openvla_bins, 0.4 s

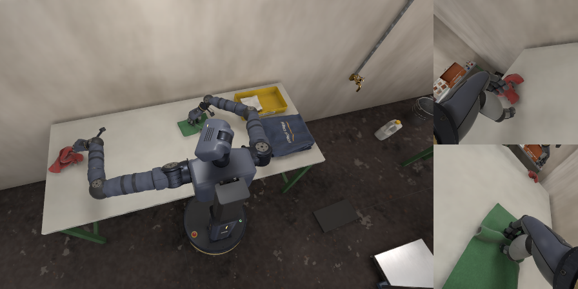R -157 -152 1641, -8 51 86, -90 34 -29, 11, tips 16 38 122, 21 63 125, 4 64 124, -13 61 122, -28 63 109. L -805 27 1381, -30 42 86, 92 35 15, 45, tips 15 -17 124, 21 -77 126, 4 -76 125, -13 -77 121, -28 -79 109. Base. Camera 2170, 5 -50 -87

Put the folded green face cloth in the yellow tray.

128 126 124 128 128 128 0 128 128 128 128 128 128 128 128 128 128 128 128 128 127 128 128 128 128 128 128 128 118 128 128 128 128 128 128 128 128 128 128 128 128 128 128 128 128 128 128
